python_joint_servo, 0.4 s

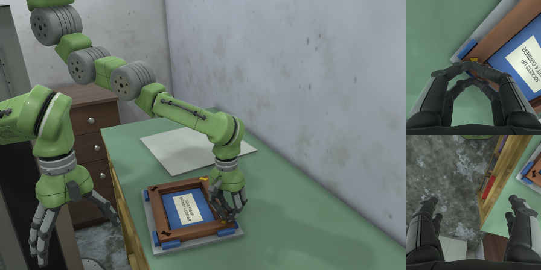R joints -13 33 50 25 129 137 52, 629 -67 206, 0 0 -100, 0 100 0, 126, tips 18 -74 147, 18 74 147, -18 74 147, -18 -74 147. L joints 13 48 21 11 29 -95 31, 654 330 46, 1 0 -100, -96 -26 -1, 0, tips 19 1 143, 18 -9 144, -18 -6 146, -18 4 146. Torso joints 776. Base. Camera 1204 -241 653, -68 61 -42, 69 73 -5
right.servo_j([-0.235, 0.568, 0.864, 0.438, 2.243, 2.384, 0.908])
right.gripper.move(0.126)
right.move_thumb(0.018, -0.074, 0.147)
right.move_index(0.018, 0.074, 0.147)
right.move_middle(-0.018, 0.074, 0.147)
right.move_ring(-0.018, -0.074, 0.147)
left.servo_j([0.228, 0.829, 0.359, 0.198, 0.498, -1.650, 0.535])
left.gripper.move(0.000)
left.move_thumb(0.019, 0.001, 0.143)
left.move_index(0.018, -0.009, 0.144)
left.move_middle(-0.018, -0.006, 0.146)
left.move_ring(-0.018, 0.004, 0.146)
torso.move(0.776)
base.move(0.000, 0.000, 0.000)

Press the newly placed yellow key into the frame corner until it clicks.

right.servo_j([-0.235, 0.598, 0.831, 0.429, 2.253, 2.369, 0.918])
left.servo_j([0.226, 0.914, 0.211, 0.204, 0.468, -1.586, 0.513])
left.move_thumb(0.019, -0.009, 0.136)
left.move_index(0.018, 0.010, 0.134)
left.move_middle(-0.018, 0.016, 0.131)
left.move_ring(-0.018, -0.019, 0.131)
torso.move(0.775)
